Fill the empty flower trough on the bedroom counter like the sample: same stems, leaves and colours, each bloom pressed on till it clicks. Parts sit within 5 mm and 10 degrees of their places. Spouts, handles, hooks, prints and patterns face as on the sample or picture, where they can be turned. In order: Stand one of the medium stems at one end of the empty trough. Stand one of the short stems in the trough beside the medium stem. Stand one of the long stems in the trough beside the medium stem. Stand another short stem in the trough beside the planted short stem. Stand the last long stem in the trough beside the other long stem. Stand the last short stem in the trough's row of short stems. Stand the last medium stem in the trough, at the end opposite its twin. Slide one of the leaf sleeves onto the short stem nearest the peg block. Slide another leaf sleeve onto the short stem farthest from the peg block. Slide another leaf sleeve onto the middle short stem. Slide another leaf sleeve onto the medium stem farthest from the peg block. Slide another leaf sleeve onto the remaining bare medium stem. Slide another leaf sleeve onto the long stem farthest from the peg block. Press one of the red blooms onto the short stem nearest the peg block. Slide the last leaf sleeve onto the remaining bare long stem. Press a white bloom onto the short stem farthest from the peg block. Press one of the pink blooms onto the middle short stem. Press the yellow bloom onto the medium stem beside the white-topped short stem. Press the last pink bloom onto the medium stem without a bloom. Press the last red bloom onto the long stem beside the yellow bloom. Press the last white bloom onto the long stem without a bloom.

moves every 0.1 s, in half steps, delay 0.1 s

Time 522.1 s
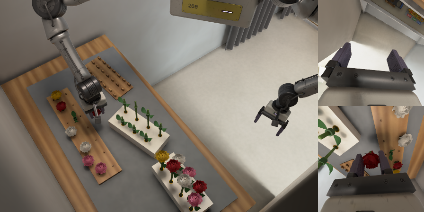C558 R444791421500600500411500455038e410690472 L625798409479594473421500562094e691695424

R599460487500530500500e514510459
R581468489500524500500e515510463
R558478493500518498500e512508473
R534488497500510500500
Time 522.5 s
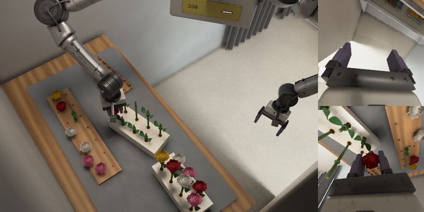C558 R464783419500600500404500473038e413692465 L625798409479594473421500561094e691696425

R518494498500504500500
R506498499500502500508
R500500500500500500508
R498500500500500500508
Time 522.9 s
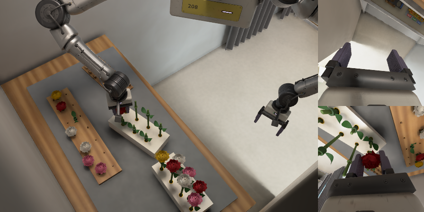C558 R468781418500600500402500478042e414693462 L625798409479594473421500561094e691696425

R500500500500500500508
R500500500500500500508
R500500500500500500508
R500500500500500500508
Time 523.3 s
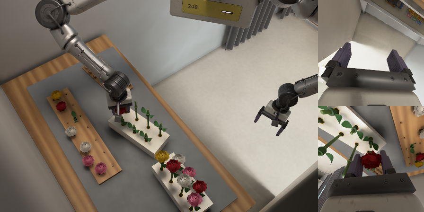C558 R468781418500600500402500478046e414693462 L625798409479594473421500561094e691696425

R500500500500500500508
R500500500500500500508
R500500500500500500508
R500500500500500500508
hold
R500502500500500500505
R500518498
R502536498
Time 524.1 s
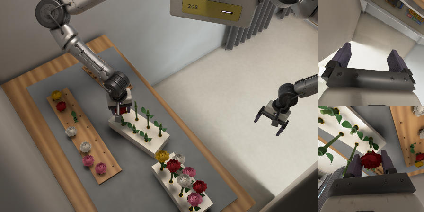C558 R468781418500600500402500478049e414693462 L625798409479594473421500561094e691696425

R504536498
R502526500
R498518500
R500518502
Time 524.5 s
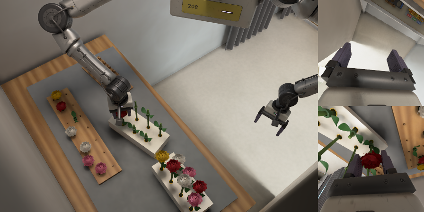C558 R469788418500600500402500478049e415697461 L625798409479594473421500561094e691696425

R502518502
R500518502
R498518504
R499520506
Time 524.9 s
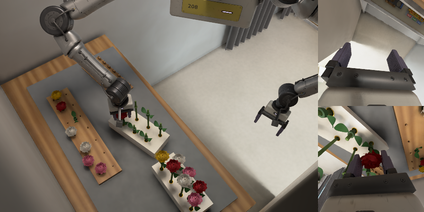C558 R469791418500600500403500478049e416699461 L625798409479594473421500561094e691696425

R501520508
hold
hold
R500510504
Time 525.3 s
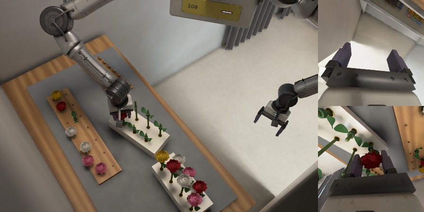C558 R469791418500600499403500478049e416699461 L625798409479594473421500562094e691696425

R498500502502500500510
R498500502502500500506
hold
R500500500
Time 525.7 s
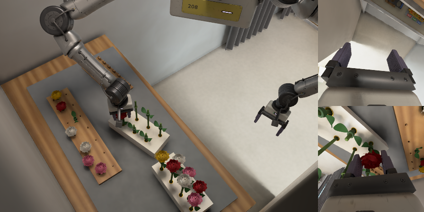C558 R468791418500600500403500478049e416699461 L625798409479594473421500561094e691696425

hold
hold
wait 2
R500470500
R496442500
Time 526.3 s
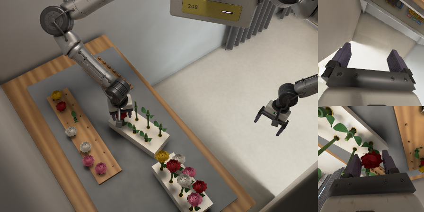C558 R468791418500600500403500478055e416699461 L625798409479594473421500561094e691696425

R478426504500498500500e474452526
R455436510500496500495e471448541
R427472516500494500500e473460555
R406514522500492500500e479476556
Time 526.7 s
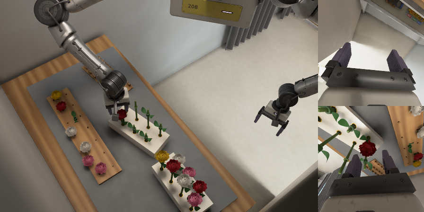C558 R464779419500600500403500476055e412691466 L625798409479594473421500562094e691695425

R400546525500490500500
R404558522500490500495
R409566520500492500500
R411570520500494500495
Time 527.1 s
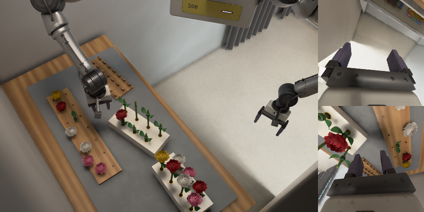C558 R445785424500600500405500470045e408688476 L625798409479594473421500562094e691696425

R414574522500492500500
R415574519500492500495
R415574519500492502500
R417570517500492502495e511528485
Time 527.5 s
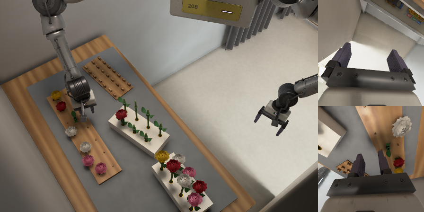C558 R427800428501600500406501465035e409692478 L625798409479594473421500561094e691695425

R433556516e511524485
R453540510498496500495
R472524506
R486512503500498500497
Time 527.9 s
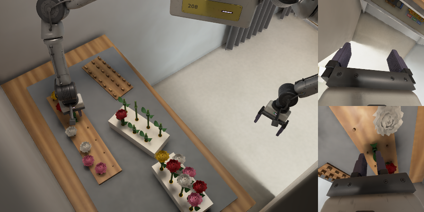C558 R413812431500600500408500461025e411697475 L625798409479594473421500561094e691695425

R494504499
hold
hold
hold
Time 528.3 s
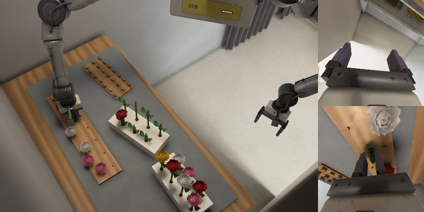C558 R411814432500600500408500460022e412698475 L625798409479594473421500562094e691696425

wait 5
R500516500
R500530498
R500538498
R500532500
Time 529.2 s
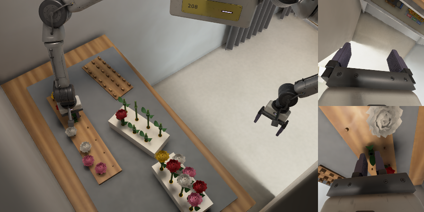C558 R411817431501600500408501460022e413701474 L625798409479594473421500561094e691696425

R500520502
R500508500
hold
R500500500500500502494
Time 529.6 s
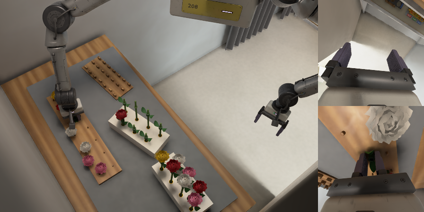C558 R411821431500600500408500460022e415704472 L625798409479594473421500561094e691695425

hold
R500500500500500500500
hold
hold
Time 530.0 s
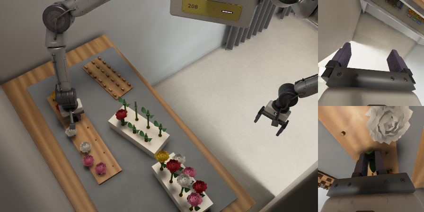C558 R411821431500600500408500460020e415704472 L625798409479594473421500562094e691696425

R500500500500500500494
hold
hold
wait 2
R504472500
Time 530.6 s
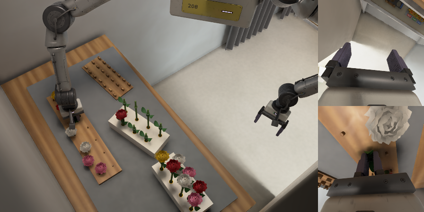C558 R411821431500600500408500461015e415704472 L625798409479594473421500562094e691696425

R512442499500498500500
R534422497500492500500
R562422497500486500500e478448520
R584424493500484500500
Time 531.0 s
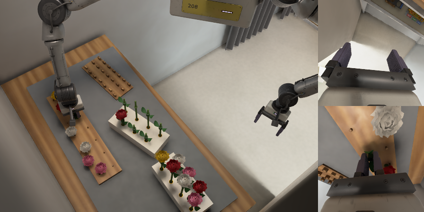C558 R414811431500600500409500459015e411697476 L625798409479594473421500562094e691695425

R590428492500482498500
R592430492502482498500
R592432492502482500500
R593430490500480500500
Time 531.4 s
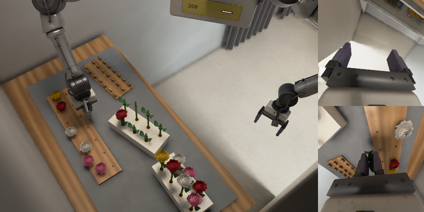C558 R431796430500600500415500448015e408689479 L625798409479594473421500562094e691696425

R594432492500480500500
R592432492500482500500e502486476
R594434492500482498500
R594434492500480498500
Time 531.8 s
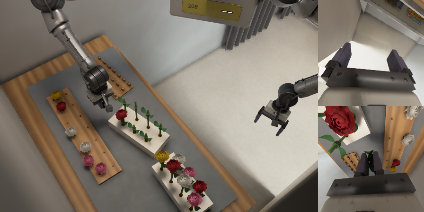C558 R450782428499600500422499437015e408686477 L625798409479594473421500562094e691696425

R594438494502480500500
R598440492502480500500
R595446490500480500500
R580462493500484500500e523502436
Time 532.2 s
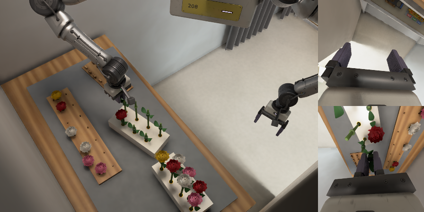C558 R470769426500600500432500427015e410686468 L625798409479594473421500561094e691696425

R560478495500488500500
R536488497
R520494498500496498500
hold
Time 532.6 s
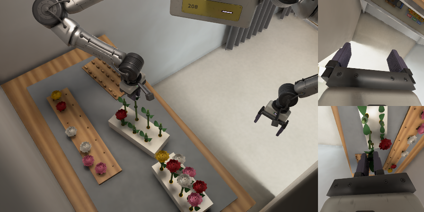C558 R483763425499600500439499421015e414687457 L625798409479594473421500561094e691696425

hold
hold
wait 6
R500518500
R500536500
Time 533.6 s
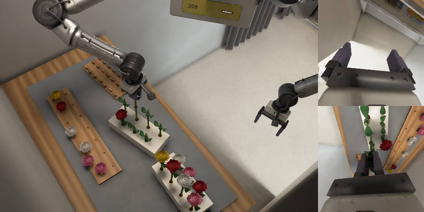C558 R484763425500600500440500420015e414687457 L625798409479594473421500561094e691696425

R502536502
R500526500
R498518500
R498520500
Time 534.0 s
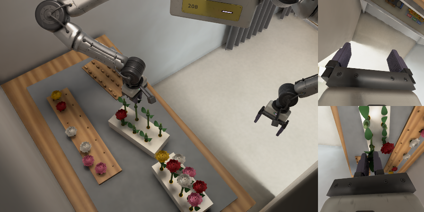C558 R484769425500600500440500420015e416690456 L625798409479594473421500561094e691696425

R500530500
R500540500
R500544502
R500540502500500500510
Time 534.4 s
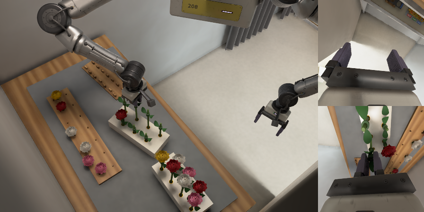C558 R484775425500600500440500420015e417693456 L625798409479594473421500561094e691696425

R500526500500500500508
hold
hold
hold
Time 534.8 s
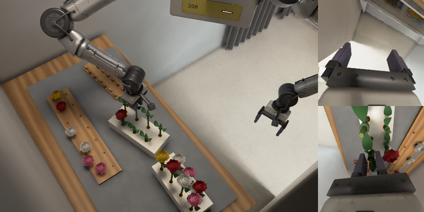C558 R484781425500600500440500420023e418696455 L625798409479594473421500561094e691696425

hold
hold
hold
R500472500
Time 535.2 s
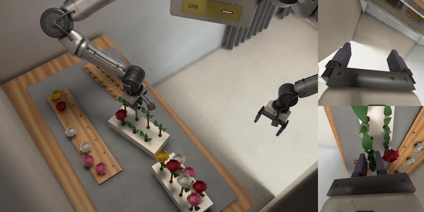C558 R484781425500600500440500420023e418696455 L625798409479594473421500562094e691696425

R498444498e488468503
R483426489e481452510
R464432479500500500538
R439468465
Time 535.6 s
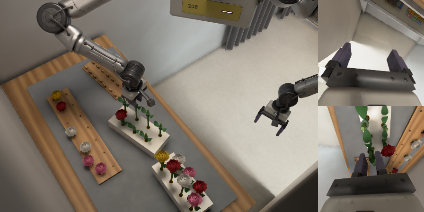C558 R483772424500600500440500420023e416691456 L625798409479594473421500562094e691696425

R422508453
R413536447
R413546447
R415554451
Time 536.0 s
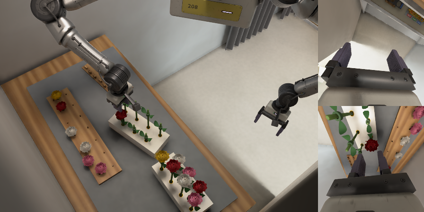C558 R468770415500600500440500420038e412686462 L625798409479594473421500561094e691696425

R420558453
R424562454e512514479
R428568456
R430574458
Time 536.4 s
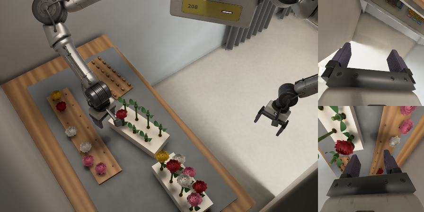C558 R451782406500600500440500420061e413688460 L625798409479594473421500561094e691696425

R434578461
R437580463
R439576463
R451562470
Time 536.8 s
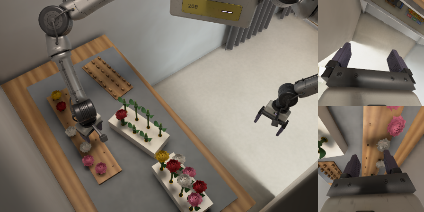C558 R437798398500600500440500420061e418696454 L625798409479594473421500561094e691696425

R466544479
R481526488
R489514493
hold
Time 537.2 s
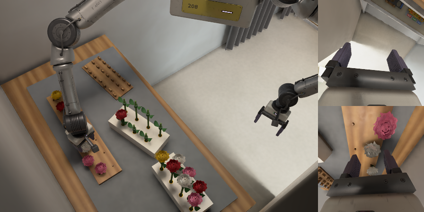C558 R429808393500600500440500420061e423703450 L625798409479594473421500561094e691696425

hold
hold
hold
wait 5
R500522502
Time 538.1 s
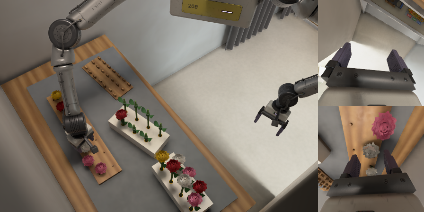C558 R429808392500600500440500420061e424704450 L625798409479594473421500562094e691696425

R500542504502502500500
R502552504
R500544502
R498526500
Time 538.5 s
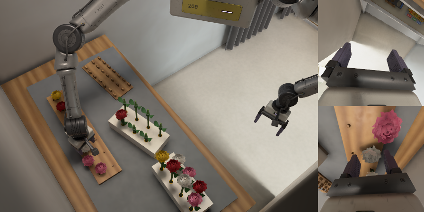C558 R429815393500600501439501421061e427709449 L625798409479594473421500561094e691696425

R500510500
hold
R500500500500500502497
R500500500500500502496
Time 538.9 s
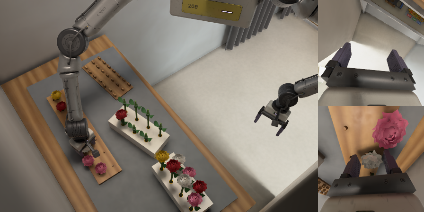C558 R429818393500600501439501421061e429712448 L625798409479594473421500561094e691696425

hold
hold
hold
R500500500500500500497
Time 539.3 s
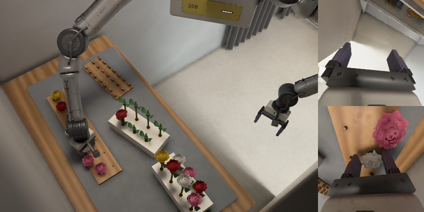C558 R429818393499600501439500421057e429712448 L625798409479594473421500562094e691696425

hold
R500500500500500500497
hold
R500500500500500500497
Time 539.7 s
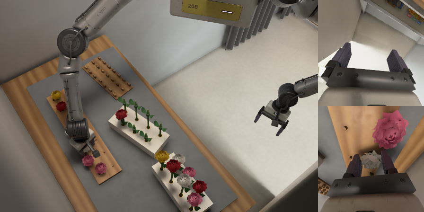C558 R429818393499600501439500421051e429712448 L625798409479594473421500562094e691696425

hold
hold
R500500500500500500497
hold
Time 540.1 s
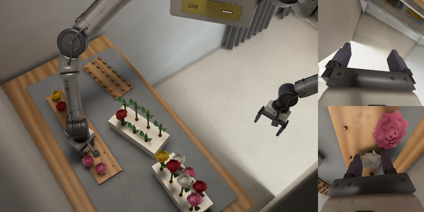C558 R429818393499600501439500421047e429712448 L625798409479594473421500562094e691696425

hold
R500500500500500500497
hold
hold
R500500500500500500497
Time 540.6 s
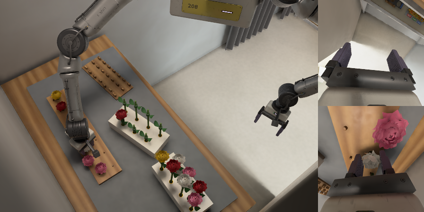C558 R429818393499600501439500421043e429712448 L625798409479594473421500561094e691696425

R500494500
R502470500e482472502
R508446501500504500497e468452507
R530434501500516500500
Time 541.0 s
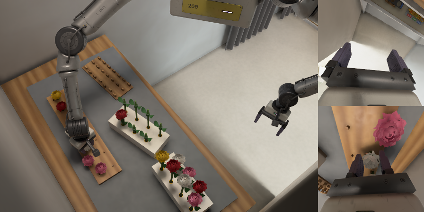C558 R429814393499600501439500421040e428710448 L625798409479594473421500562094e691696425

R561438505500528498500
R583448507500534498500
R585458509500538500500
R585464509500540500500
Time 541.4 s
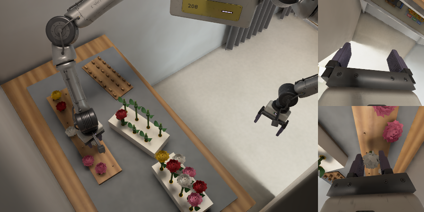C558 R442802394500600500425500434039e422701450 L625798409479594473421500562094e691696425

R585464507500540500500e503488486
R587464507500540500500
R587464507500540500500
R587466509502540498500
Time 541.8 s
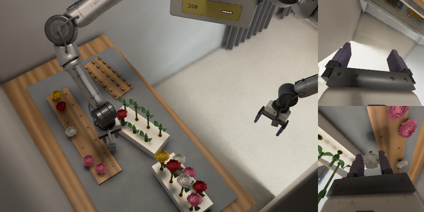C558 R459795395499600500409499458039e422698448 L625798409479594473421500561094e691696425

R587466507502540498500
R585466507500540500500
R585466507500538500500e522504472
R585468509500538500500
